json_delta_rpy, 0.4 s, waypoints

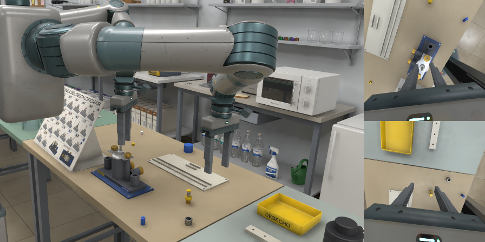R 497 -378 151, 0 0 -100, -100 0 0, 70. L 362 -55 173, 0 0 -100, -83 -55 0, 38. Base. Camera -276 -1027 590, 66 70 -28, 74 -67 5

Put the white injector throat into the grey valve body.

{"right": {"position": {"x": -0.3, "y": -0.2, "z": -0.1}, "rotation": {"roll": -0.1, "pitch": 0.0, "yaw": 0.0}}, "left": {"position": {"x": -0.7, "y": 24.1, "z": 6.6}, "rotation": {"roll": 0.1, "pitch": 0.0, "yaw": 54.4}}, "base": {"forward": 0.1, "left": -0.1, "turn_left": 0.0}}
